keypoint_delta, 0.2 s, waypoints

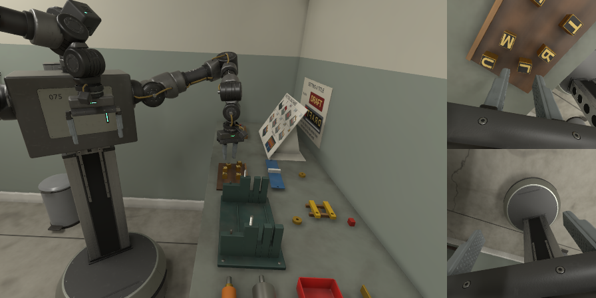R -366 264 655, 0 100 0, -85 0 -53, 110. L 44 450 936, 0 100 1, -93 0 -37, 33. Base. Camera 517, 2 41 91, 100 -4 0

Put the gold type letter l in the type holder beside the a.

R499500501500499500500499500 L499504499500501498500501498 B500500500
